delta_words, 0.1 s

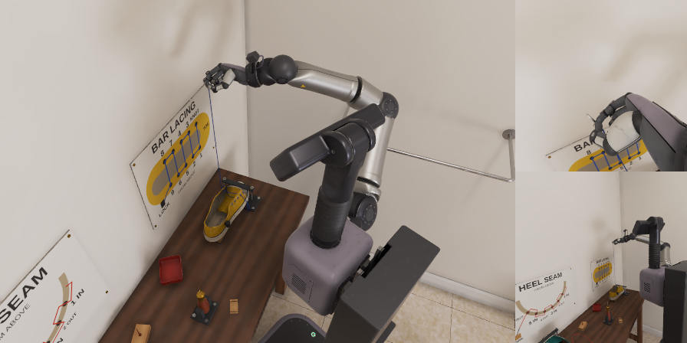R -132 531 798, -81 39 -44, -49 -3 87, 0, tips 14 33 91, 16 44 92, 5 37 53, -8 36 48. Base. Camera 1098, 0 73 69, 100 0 0

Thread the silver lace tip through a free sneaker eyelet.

R left 14 up 81 away 14 tipnear 6 cw 5 tipleft 8t502514491i504487491m500500500r500500500 B500500500
